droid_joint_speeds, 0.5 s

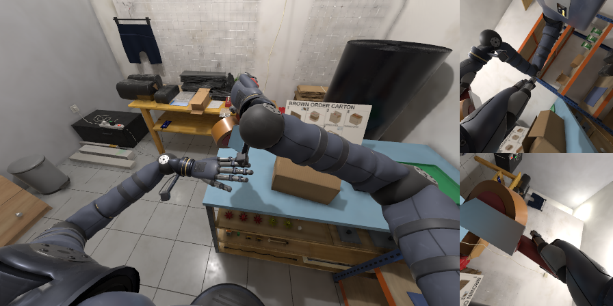R joints 82 7 -68 112 5 -88 -9, 564 77 1217, 93 -32 -21, 35 93 14, 0, tips 66 96 79, 22 48 83, 5 45 77, -11 42 71, -29 46 69. L joints 11 49 -19 116 127 -53 -89, 423 109 977, 28 -73 -62, 17 68 -72, 29, tips 55 -104 74, 26 -143 97, 4 -154 102, -17 -145 97, -39 -121 88. Torso joints 681. Base. Head 17 43. Camera 130 25 1398, 70 22 -68, 30 -96 0

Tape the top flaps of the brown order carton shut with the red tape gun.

[0.02, -0.17, -0.04, -0.32, -0.21, -0.36, 0.14, 1.00, 0.000, 0.000, 0.000, 0.000, 0.000, 0.000, 0.000, 0.000, 0.000, 0.000, 0.000, 0.000, 0.000, 0.000, 0.000, 0.60, -0.07, -0.83, 0.12, -1.37, 0.74, 1.62, 0.69, 0.000, 0.000, 0.000, 0.000, 0.000, 0.000, 0.000, 0.000, 0.000, 0.000, 0.000, 0.000, 0.000, 0.000, 0.000, 0.000, 0.000, 0.000, 0.000, 0.00, 0.00]
